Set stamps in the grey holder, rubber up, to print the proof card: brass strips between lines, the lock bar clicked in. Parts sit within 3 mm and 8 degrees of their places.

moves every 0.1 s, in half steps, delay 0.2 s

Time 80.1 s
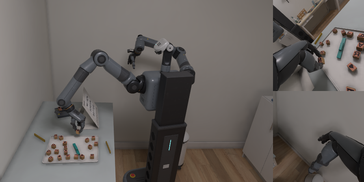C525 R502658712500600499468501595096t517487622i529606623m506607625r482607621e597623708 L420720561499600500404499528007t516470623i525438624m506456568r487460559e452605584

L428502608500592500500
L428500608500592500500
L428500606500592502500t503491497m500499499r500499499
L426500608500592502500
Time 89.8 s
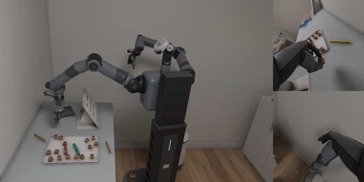C525 R502658712500600499468501595096t517487622i529606623m506607625r482607621e597623708 L381720590500600501495499600007t516470623i525438624m506456564r487458556e443615587

L478502628500586502500
L479510624500582500500
L482522613500574500500t503492498i499509497m500499500r500499500
L486526583500556502500
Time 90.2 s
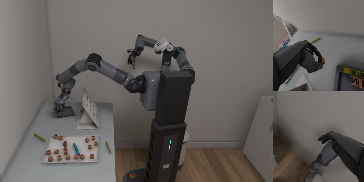C525 R502658713500600499468501595096t517487622i529606623m506607625r482607621e597623708 L377721617501600500554500584007t516470623i525438624m506456564r487458556e441618588

L492522549502536502500
L495514522502516500500
hold
hold
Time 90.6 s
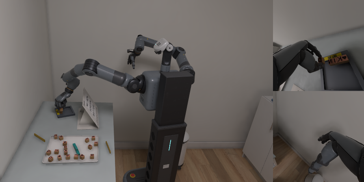C525 R502658712500600499468501595096t517487622i529606623m506607625r482607621e597623708 L375725627500600500572500569008t517470623i525438624m506455564r486457556e438625586

hold
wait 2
L502502498
hold
hold
